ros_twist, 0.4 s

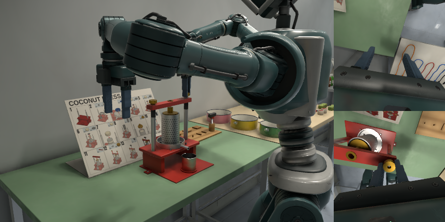R 381 -160 276, 0 0 -100, 8 -100 0, 27. L 400 299 303, 0 0 -100, -94 35 0, 70. Base. Camera -38 929 485, 41 -88 -24, -91 -42 0

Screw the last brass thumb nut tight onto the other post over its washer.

right_twist: {linear: {x: -0.001, y: 0.000, z: 0.000}, angular: {x: 0.00, y: -0.01, z: -2.01}}
right_gripper: {position: 0.018}
left_twist: {linear: {x: 0.000, y: 0.000, z: 0.000}, angular: {x: 0.00, y: 0.00, z: 0.00}}
left_gripper: {position: 0.070}
cmd_vel: {linear: {x: 0.000, y: 0.000}, angular: {z: 0.000}}
